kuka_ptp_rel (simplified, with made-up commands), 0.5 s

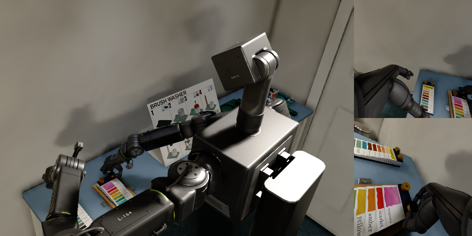R joints 55 7 -86 48 51 -31 18, 600 15 43, 0 0 -100, 82 58 0, 14, tips 16 21 90, 14 57 92, 5 37 59, -8 35 51, -18 34 46. L joints 91 90 -99 129 -118 48 -85, 461 303 331, 17 -56 -81, -84 -51 18, 81, tips 12 11 103, 20 -89 104, 5 -90 106, -8 -34 55, -18 -33 50. Torso joints 864. Base. Camera -281 721 1157, 51 -64 -58, -74 -66 8

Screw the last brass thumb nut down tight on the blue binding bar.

R: PTP_REL {A1 -0.01, A2 0.04, A3 0.01, A4 0.05, A5 0.00, A6 0.01, A7 0.00}
R: GRIP(5.0)
R: SET_thumb({thumb_x -9.9, thumb_y 7.7, thumb_z -0.5})
R: SET_index({index_x 9.0, index_y -8.8, index_z -1.1})
L: PTP_REL {A1 0.01, A2 -0.03, A3 0.01, A4 0.04, A5 -0.04, A6 0.04, A7 0.06}
